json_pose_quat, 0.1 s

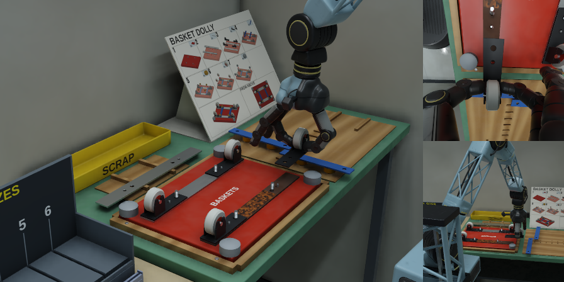R 616 -202 83, 5 1 -100, 99 12 5, 23, tips 0 -27 158, 30 98 175, 0 20 160, -30 98 175. Base. Camera -116 961 695, 60 -69 -40, -76 -65 1
{"arm": {"position": [0.616, -0.202, 0.083], "rotation": [0.015, 0.665, 0.747, 0.018], "gripper": 0.023, "thumb": [0.000, -0.027, 0.158], "index": [0.030, 0.098, 0.175], "middle": [0.000, 0.020, 0.160], "ring": [-0.030, 0.098, 0.175]}, "base": [0.000, 0.000, 0.000]}

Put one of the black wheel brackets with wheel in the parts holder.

{"arm": {"position": [0.626, -0.264, 0.083], "rotation": [0.019, 0.665, 0.746, 0.021], "gripper": 0.008, "thumb": [0.000, -0.018, 0.154], "index": [0.030, 0.095, 0.177], "middle": [0.000, 0.006, 0.153], "ring": [-0.030, 0.097, 0.176]}}
